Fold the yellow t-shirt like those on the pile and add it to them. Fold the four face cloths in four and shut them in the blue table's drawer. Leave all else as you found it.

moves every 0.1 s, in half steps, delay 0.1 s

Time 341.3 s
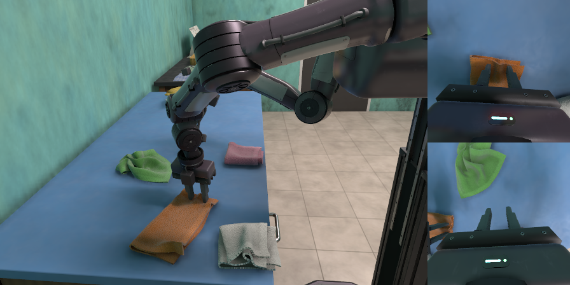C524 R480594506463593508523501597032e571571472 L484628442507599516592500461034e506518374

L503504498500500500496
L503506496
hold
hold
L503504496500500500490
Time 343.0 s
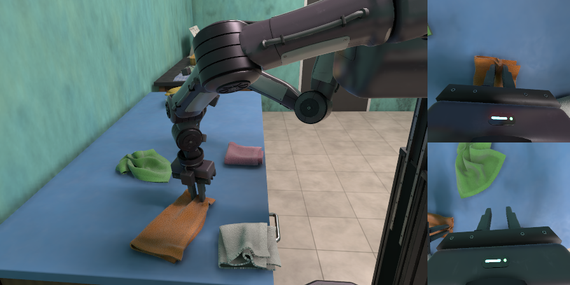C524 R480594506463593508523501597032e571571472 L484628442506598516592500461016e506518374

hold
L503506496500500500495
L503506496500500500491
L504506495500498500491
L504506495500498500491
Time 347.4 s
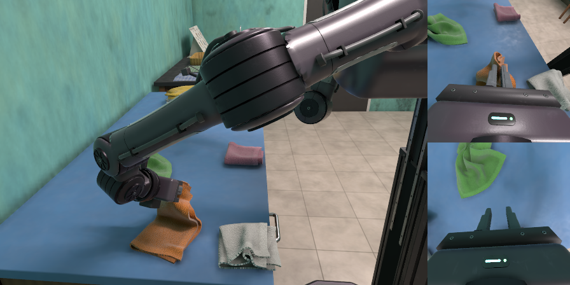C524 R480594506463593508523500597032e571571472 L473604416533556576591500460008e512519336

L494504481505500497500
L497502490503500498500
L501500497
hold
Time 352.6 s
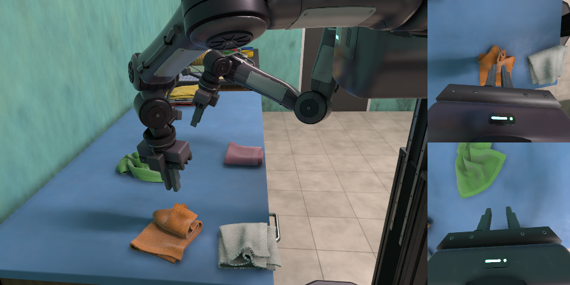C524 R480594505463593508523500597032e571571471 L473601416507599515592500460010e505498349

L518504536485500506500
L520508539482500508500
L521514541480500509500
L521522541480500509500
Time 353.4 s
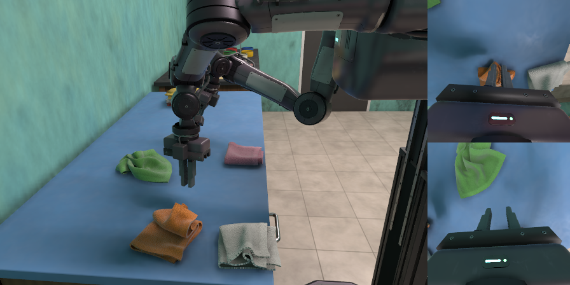C524 R480594506463593508523500597032e571571472 L479611432494599487592500460010e505503381

L509550509480500509500
L503546501483500510500
L499542494486500508500
L497536490488500507500
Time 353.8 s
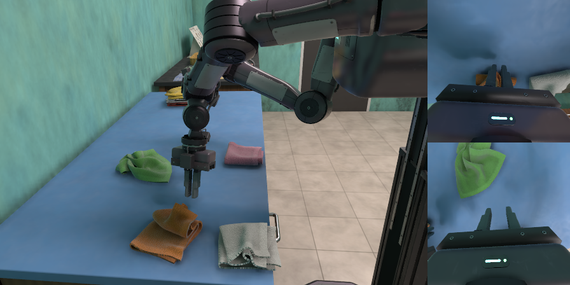C524 R480594506463593508523501597032e571571472 L480622433489596473592500460010e510512395

L496528489490500506500e523542529
L496512484493500504500e511528503
L495496478e496508484
L492490473e489500476
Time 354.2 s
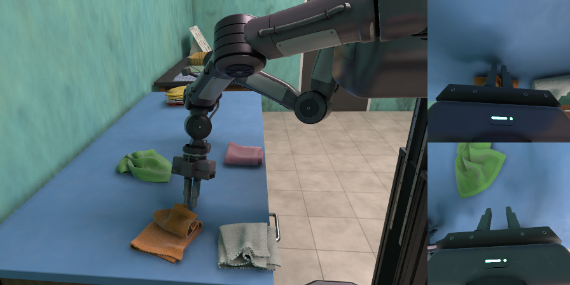C524 R480594506463593508523501597032e571571472 L479625430486594468592500460010e512517396

L492490473e489498476
L494486476e489494476
L494482481
L494480481
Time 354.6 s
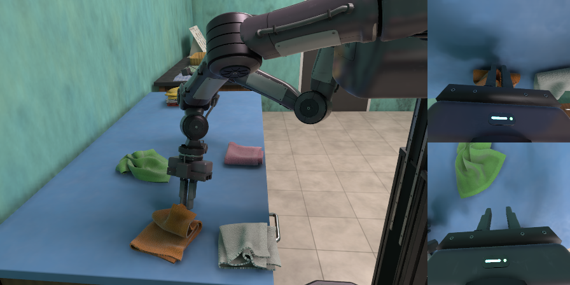C524 R480594506463593508523501597032e571571471 L477623425486594468592500460010e509516391

L493480479
L493484474503500498500
L492488473505500497500
L491490471506500499500
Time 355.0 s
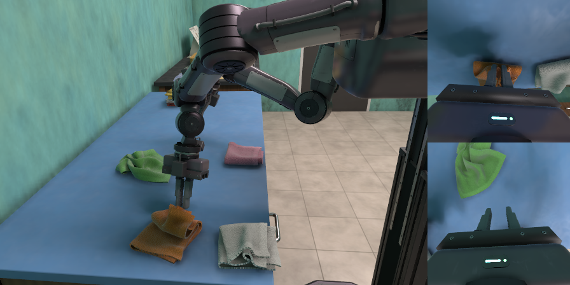C524 R480594506463593508523501597032e571571471 L474619420487595470592500460010e507512384

L492490473508500498500
L490492474507500496500
L490498474507500496500
L492502473510500497500
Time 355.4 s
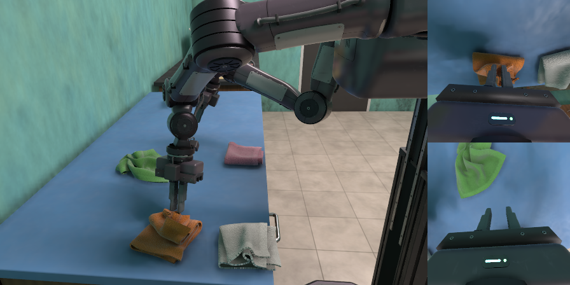C524 R480594506463593508523501597032e571571471 L472618414489596475592500460010e505510376

L491502471510500497500
L492502473509500495500
L493504474509500495500
L492504477511500496500
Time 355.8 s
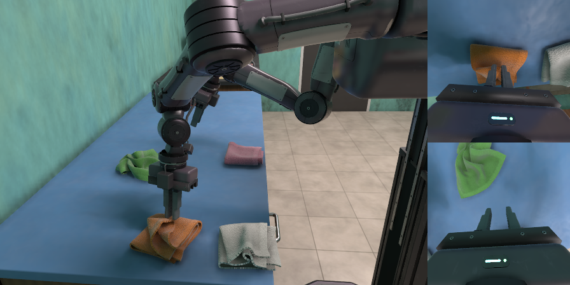C524 R480594506463593508523501597032e571571471 L470619409492598482592500460010e504510367

L493504479511500496500
L497502486
hold
L502498499
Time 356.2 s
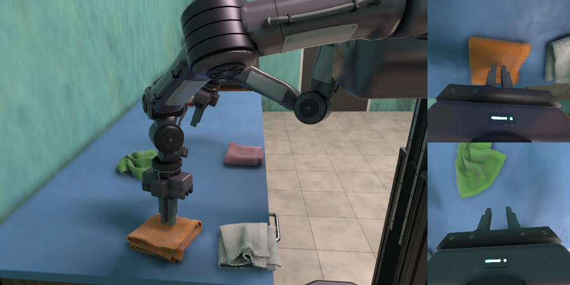C524 R480594505463593508523500597032e571571471 L468620406494599487592500460010e504510362

hold
hold
hold
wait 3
L490500499507500496515
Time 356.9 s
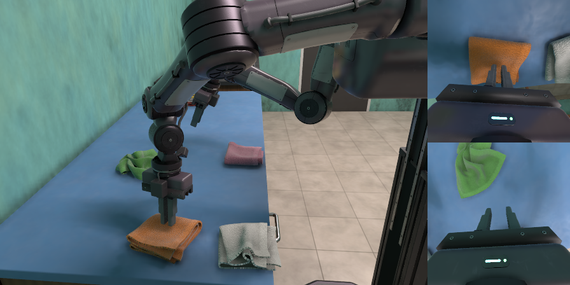C524 R480594506463593508523500597032e571571471 L468620406494599487592500460010e504510362

L478502498515500494530
L473504497517500493500
L477504496517500493500
L487508498511500496500
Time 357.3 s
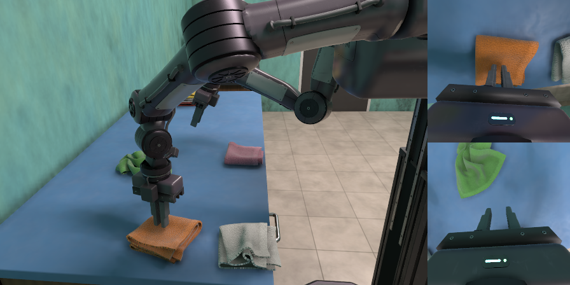C524 R480594506463593508523500597032e571571471 L463621406499600498592500460021e504511359

L497512499
L503516501
L503518501
L502516499
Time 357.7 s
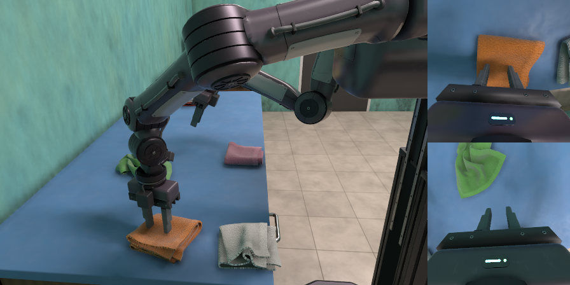C524 R480594506463593508523500597032e571571471 L462625406500600500592500460040e505514360

L503512501
L503508510500498500500
L506504519500496500500
L509502529500496500500e500504532
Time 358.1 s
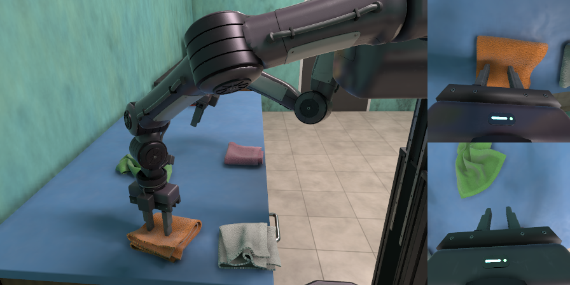C524 R480594505463593508523500597032e571571471 L462626408500600500592500461040e505515362

L509502534500494500500
L510502538500494500500
L512502539500494500500
L513500541500494500500
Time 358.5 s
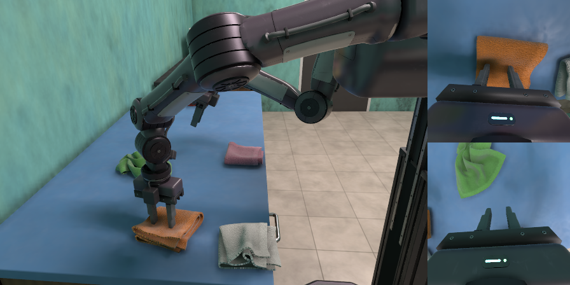C524 R480594506463593508523500597032e571571472 L464626415500600500594500465040e505516368

L516502541500494500500
L522502543500494500500
L526502543502492499500
L531502540502490499500
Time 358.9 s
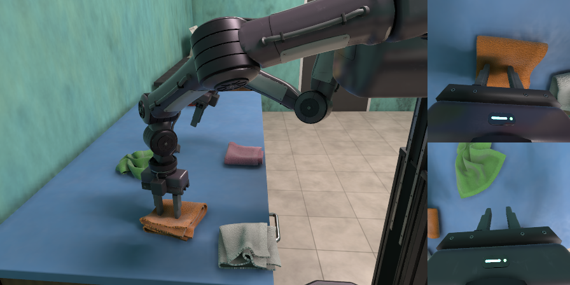C524 R480594506463593508523500597032e571571472 L467626425500600500595500470040e506518374

L536502537500490500500
L542502534500490500500
L547502531500490500500
L554502527500490500500
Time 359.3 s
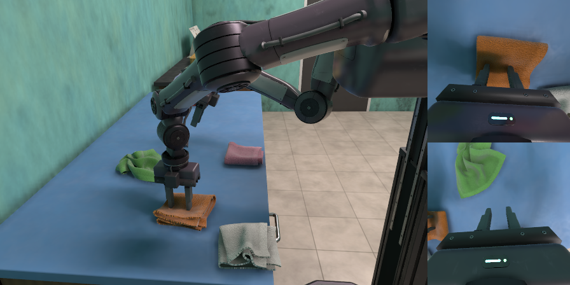C524 R480594506463593508523501597032e571571472 L475626432500600500597500478040e507519376

L557502521502490499500
L557502516502490499500e501506497
L559502511500490500500e501504497
L558502506
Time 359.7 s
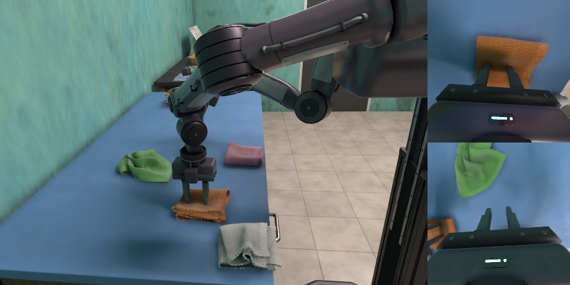C524 R480594506463593508523501597032e571571472 L486626436499600500599501485040e507520375

L558502502499496498500
L555502497499496498500
L553502493
L555502492502498499500
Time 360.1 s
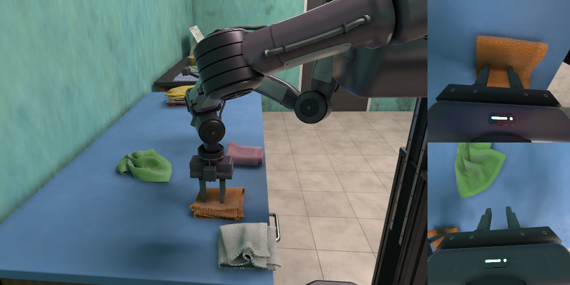C524 R480594506463593508523501597032e571571472 L498626437499600500599501487040e507521372

L553502493
L551502492499498498500
L549502493
L544502494e501504497
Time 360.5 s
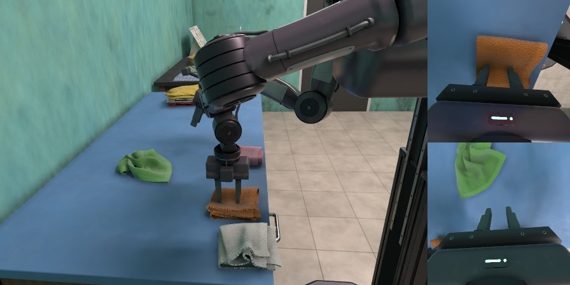C524 R480594506463593508523501597032e571571472 L508626436500600500599500489040e507523370

L542502493500500500500e501504497
L540502494e501504497
L539502492
L533502493
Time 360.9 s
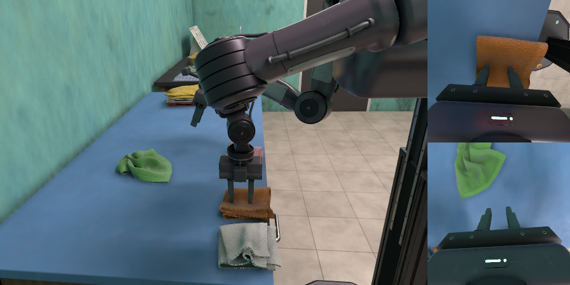C524 R480594506463593508523501597032e571571472 L516626435499600500599501489040e507524369

L529502495
L519502497
hold
hold
